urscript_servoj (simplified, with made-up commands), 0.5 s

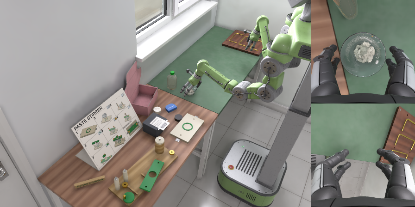R joints 45 -15 57 91 61 -149 88, 386 -501 190, 24 -24 -94, 27 -91 30, 66, tips 19 -41 147, 18 41 147, -18 41 147, -18 -41 146. L joints -12 -8 56 54 150 98 -120, 589 89 46, 33 -7 -94, -21 -98 0, 126, tips 19 71 146, 18 -71 147, -18 -71 147, -18 71 147. Torso joints 702. Base. Camera -59 1509 1275, 41 -62 -67, -83 -56 0
right: servoj([0.7856, -0.2650, 1.0006, 1.5883, 1.0680, -2.5989, 1.5372])
right: rq_move(121)
right: set_thumb([0.019, -0.041, 0.147])
right: set_index([0.018, 0.041, 0.147])
right: set_middle([-0.018, 0.041, 0.147])
right: set_ring([-0.018, -0.041, 0.146])
left: servoj([-0.2089, -0.1340, 0.9698, 0.9419, 2.6192, 1.7135, -2.0937])
left: rq_move(0)
left: set_thumb([0.019, 0.071, 0.146])
left: set_index([0.018, -0.071, 0.147])
left: set_middle([-0.018, -0.071, 0.147])
left: set_ring([-0.018, 0.071, 0.147])
set_torso([0.702])
set_base([0.000, 0.000, 0.0000])

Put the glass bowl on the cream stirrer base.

right: set_thumb([0.019, -0.041, 0.146])
right: set_middle([-0.018, 0.042, 0.147])
left: rq_move(73)
left: set_thumb([0.019, 0.055, 0.146])
left: set_index([0.018, -0.049, 0.147])
left: set_middle([-0.018, -0.048, 0.147])
left: set_ring([-0.018, 0.048, 0.147])
set_base([0.000, 0.000, -0.0002])
